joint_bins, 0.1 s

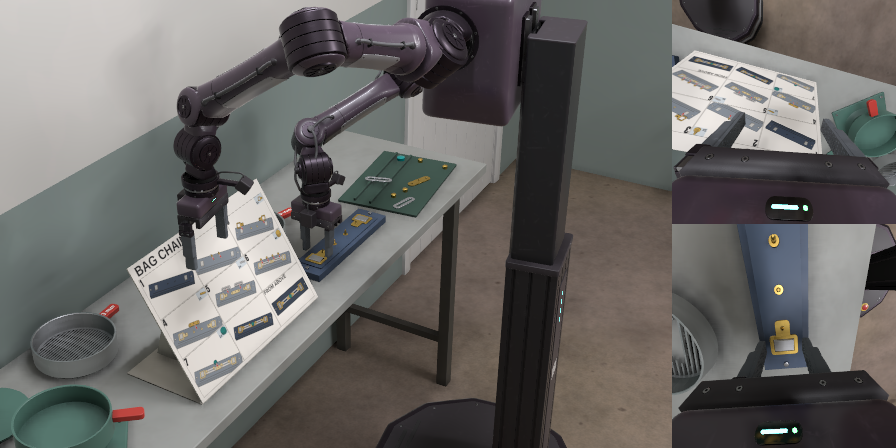R joints 39 4 -73 60 -66 -48 46, 396 37 51, 0 0 -100, -99 16 0, 51. L joints -43 119 12 97 -53 16 117, 434 463 288, 0 0 -100, 0 100 0, 110. Torso joints 914. Base. Camera -409 1855 1259, 33 -80 -50, -93 -38 -2

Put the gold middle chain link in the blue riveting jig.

126 139 131 141 123 128 132 79 128 128 128 128 128 128 128 255 128 128 128 128
